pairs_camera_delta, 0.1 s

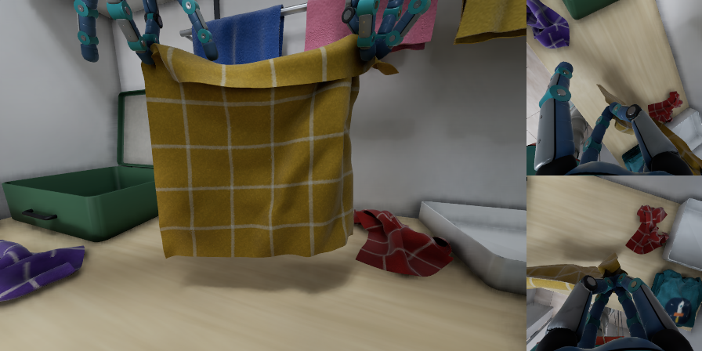R 128 -149 220, 1 85 53, 68 38 -62, 0, tips 0 -3 120, 5 0 123, 0 6 123, -9 0 123. L -139 -151 231, 1 85 53, 3 -53 85, 0, tips 0 0 122, 76 0 122, 0 -8 124, -75 0 122. Base. Head 2 12. Camera 1051, 0 -98 -21

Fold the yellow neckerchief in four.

R: position x=+0 y=+0 z=+0 thumb thumb_x=+0 thumb_y=+21 thumb_z=-18 index index_x=-37 index_y=+0 index_z=-36 middle middle_x=+0 middle_y=-36 middle_z=-35 ring ring_x=+36 ring_y=+0 ring_z=-34 | L: position x=+0 y=+0 z=+0 thumb thumb_x=+0 thumb_y=-25 thumb_z=-22 index index_x=+0 index_y=+0 index_z=+0 middle middle_x=+0 middle_y=+37 middle_z=-36 ring ring_x=+0 ring_y=+0 ring_z=+0
